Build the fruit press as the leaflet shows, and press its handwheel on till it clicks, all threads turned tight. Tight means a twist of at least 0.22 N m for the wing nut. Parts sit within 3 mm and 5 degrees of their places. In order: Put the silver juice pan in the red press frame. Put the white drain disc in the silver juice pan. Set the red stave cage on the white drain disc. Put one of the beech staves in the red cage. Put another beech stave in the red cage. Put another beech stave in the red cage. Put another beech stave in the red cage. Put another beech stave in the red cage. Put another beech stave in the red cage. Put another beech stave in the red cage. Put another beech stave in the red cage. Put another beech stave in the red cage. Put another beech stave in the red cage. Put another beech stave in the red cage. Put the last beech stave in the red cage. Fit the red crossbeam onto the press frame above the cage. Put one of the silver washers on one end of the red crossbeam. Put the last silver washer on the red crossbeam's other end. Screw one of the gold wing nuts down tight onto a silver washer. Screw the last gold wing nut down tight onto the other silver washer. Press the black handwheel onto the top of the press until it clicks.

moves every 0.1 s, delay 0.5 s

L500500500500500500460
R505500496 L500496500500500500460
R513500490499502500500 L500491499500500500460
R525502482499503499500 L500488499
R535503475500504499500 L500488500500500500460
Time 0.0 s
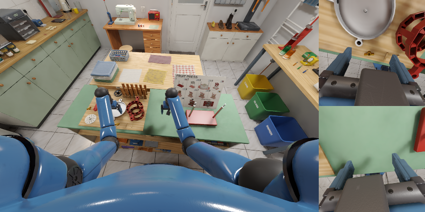C555 R514683360500600500600500499094e537644286 L407683361500600500600500499094e430644287

R543504468501505500500 L501491500500500500460
R548505465502506500500 L501496499500500500472
R550506463502506500500
R550506462503506500500
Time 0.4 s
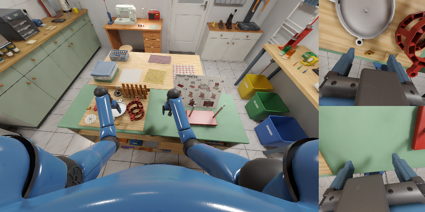C555 R520683356500600499600499497094e540646281 L407680361500600500600500499067e430644287

R550506463503507500500
R550506463502507499500
R550506463501506499500
R552505464500506500500
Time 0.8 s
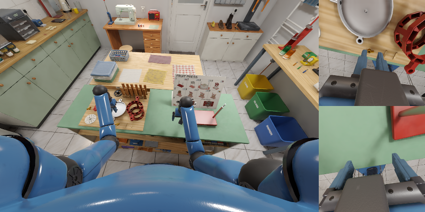C555 R540686341500600502599500488094e547652264 L407678361500600500600500499024e429643288

R553505465498507500500
R554505466496507500500
R551504468496506500500
R545503472497505499500
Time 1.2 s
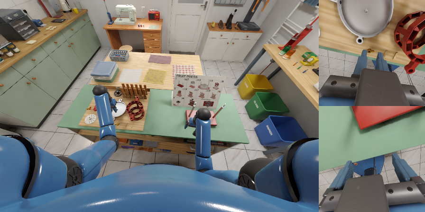C555 R562688325500600506598501478094e549653246 L407678361500600500600500499024e429643288

R535503478498504499500
R525502485
R514501492499501499500
R506500497499501499500
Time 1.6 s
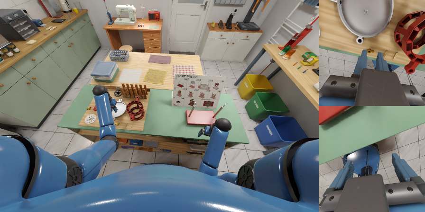C555 R584690309499600502595502469094e546653242 L407678361500600500600500499024e429643288

hold
R500500500
hold
L500500500 B500500496
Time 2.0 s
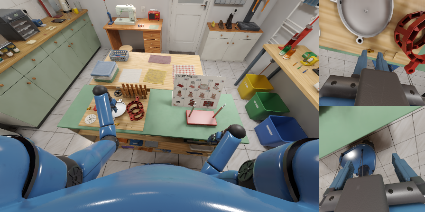C555 R596691302499600500594501465094e546653243 L407678361500600500600500499024e429643288

B501500484
B501501469
B502501455
B502501443
B502502435
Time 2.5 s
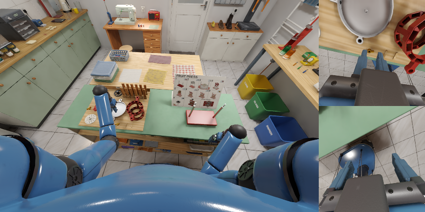C555 R596691302500600500594500465094e546653243 L407678361500600500600500499024e430643288

B502502430
B503502430
B503501433
B502501439
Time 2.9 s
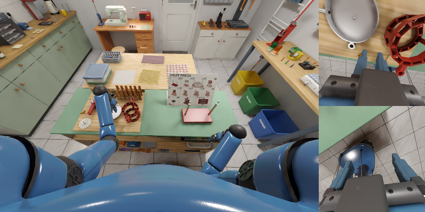C555 R596691302500600500594500465094e546653242 L407678361500600500600500499024e431643290

B501501448
B501501461
B501501477
B501500491
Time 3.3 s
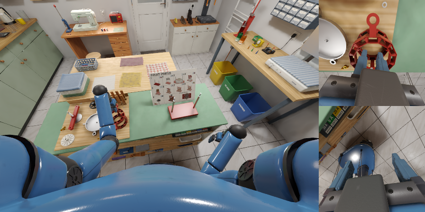C555 R596691302500600500594500465094e546653242 L407678361500600500600500499024e431643290

hold
hold
hold
hold
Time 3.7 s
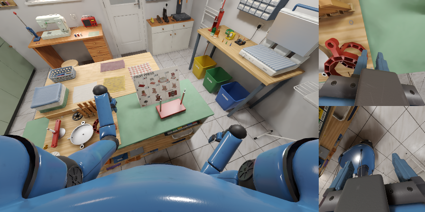C555 R596691302500600500594500465094e545653243 L407678361500600500600500499024e429643288

L499499499500501500500
L491500497500505499500
L480500494501510498500
L466500491501517497500
